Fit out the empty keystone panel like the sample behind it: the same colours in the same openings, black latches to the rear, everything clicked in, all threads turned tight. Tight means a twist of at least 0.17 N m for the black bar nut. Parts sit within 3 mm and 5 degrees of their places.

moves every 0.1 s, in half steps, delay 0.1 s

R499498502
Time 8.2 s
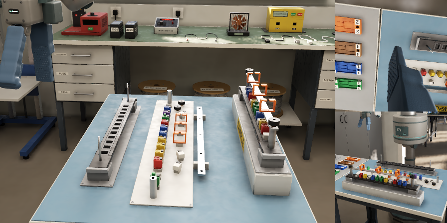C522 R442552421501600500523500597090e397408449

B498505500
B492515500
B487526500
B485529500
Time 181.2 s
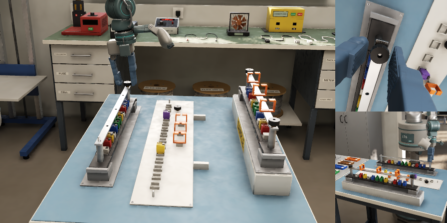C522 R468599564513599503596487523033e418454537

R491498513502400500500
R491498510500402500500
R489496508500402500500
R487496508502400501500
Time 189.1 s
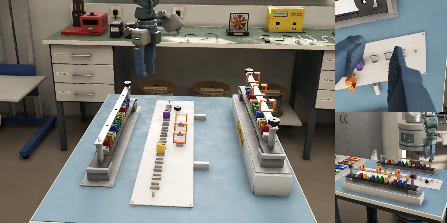C522 R488590568502600505543494590037e424461533

R586520505496454500500
R575544504496456500500
R559566503498460499500
R539580502498468498500
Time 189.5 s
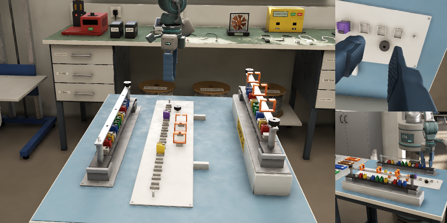C522 R506601569500600501509499600037e432482534

R522580501500476498500
R508566501500486496500
R500546500
R496522500
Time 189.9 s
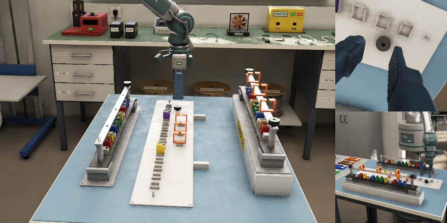C522 R508614569501600500500500600037e434498535

hold
R498498498
hold
R496500498
R496516498
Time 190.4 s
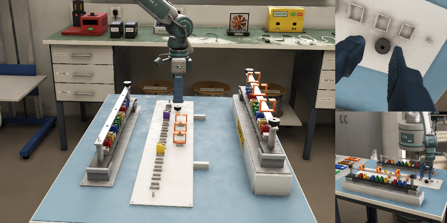C522 R508615569501600501501499600037e434499535

R496534498
R498538498
R498528498
R496514496
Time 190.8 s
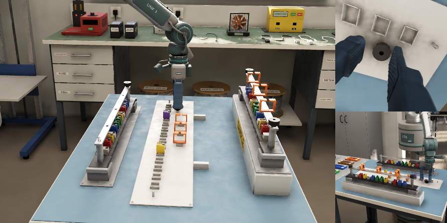C522 R508623569501600501501499600037e435506535

R496506494
hold
hold
R498500496500502500481
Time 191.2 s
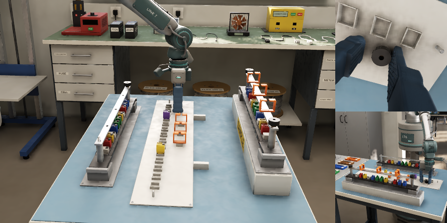C522 R508623569501600501501499600037e435507535

hold
R498500496500500500500
hold
hold
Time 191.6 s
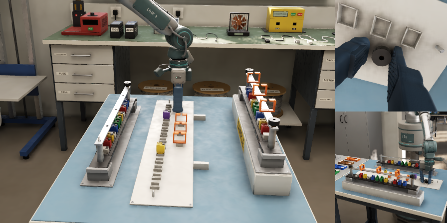C522 R508623569501600501501499600024e435507535

hold
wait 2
R496474496500498500500
R494448494500496500500
R494416488500488500500
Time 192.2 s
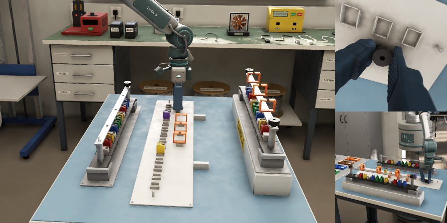C522 R508619569501600501500499600023e435501535

R486404480500480500500
R483400468500470500500
R477410452500464502500
R470428440500456502500
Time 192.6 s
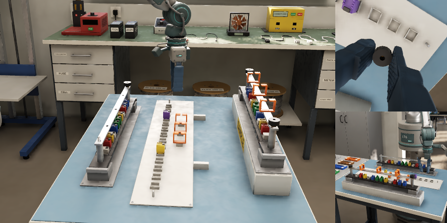C522 R505598561501600502476499597023e433479531

R465442430500452502500
R463460422498448501500
R461474420497444501500
R461486419499442502500
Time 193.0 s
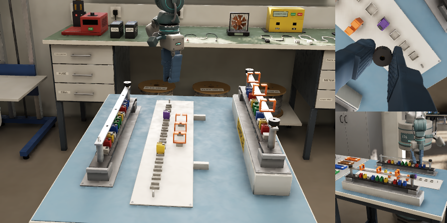C522 R498591546501600501444500583023e429463523

R461492418499440502500
R462496418499438502500
R463496420499436501500
R462496421500436500500
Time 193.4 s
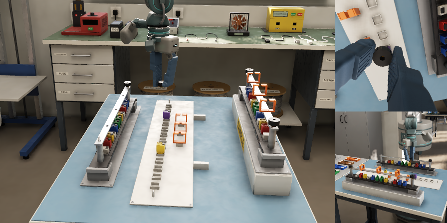C522 R491590529500600501413500549023e428455513

R463498422500436500500
R463498422498436501500
R463498421498436501500
R463496421498436500500
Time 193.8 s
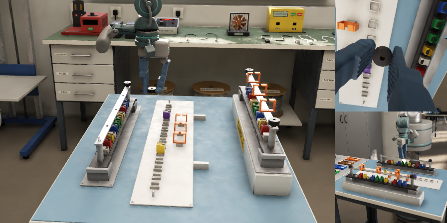C522 R482591511500600501400500498023e426450504

R461496419500438500500
R460496419500438500500
R461498419498440500500
R461498418497442501500
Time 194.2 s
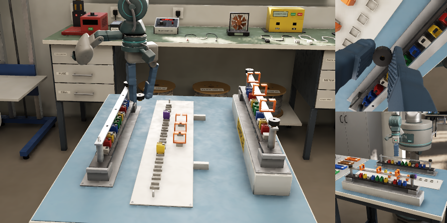C522 R476591496501600501409501459023e424446494

R461498416497444501500
R460498414500448500500
R458498412500454500500
R457498410497458500500
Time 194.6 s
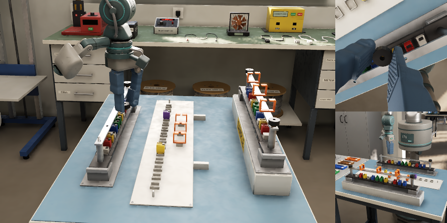C522 R467591475500600501434500425023e421443483

R456500410497464500500
R459506415498474501500
R463512423500482500500
R473518444
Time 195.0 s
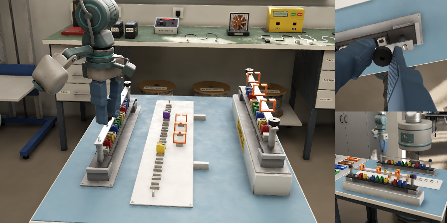C522 R460592459500600500448500415023e418443471

R482520467497496499500
R492514486
hold
hold
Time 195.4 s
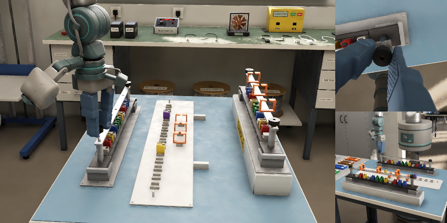C522 R458596454500600499449499414023e419445467

hold
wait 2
R499498503
R500498504
hold
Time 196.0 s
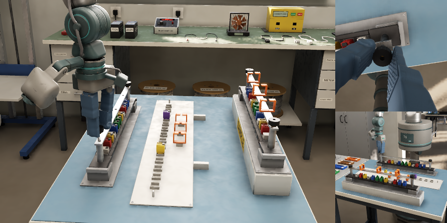C522 R458596455500600499449499414023e419445468

hold
hold
R496504500
R496510500
R497514502
